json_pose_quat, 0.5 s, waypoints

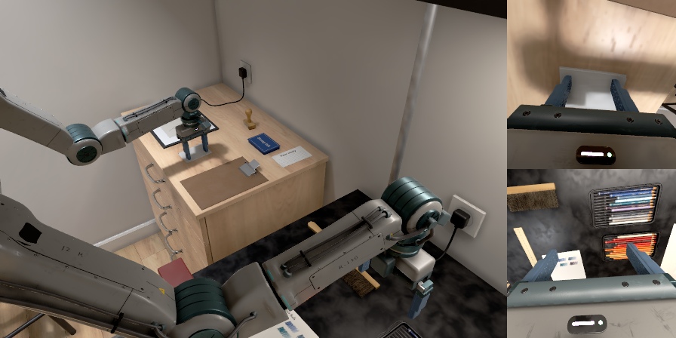R 685 -464 160, 0 0 -100, 0 -100 0, 110. L 658 372 15, 0 -1 -100, -99 -11 0, 63. Camera 275 -703 769, 40 69 -60, 85 -53 -5
{"right": {"position": [0.685, -0.464, 0.160], "rotation": [0.000, 1.000, 0.000, -0.001], "gripper": 0.110}, "left": {"position": [0.658, 0.372, 0.015], "rotation": [0.003, 0.745, -0.667, 0.001], "gripper": 0.063}}

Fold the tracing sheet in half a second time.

{"left": {"position": [0.658, 0.373, 0.014], "rotation": [0.003, 0.744, -0.668, -0.001], "gripper": 0.064}}
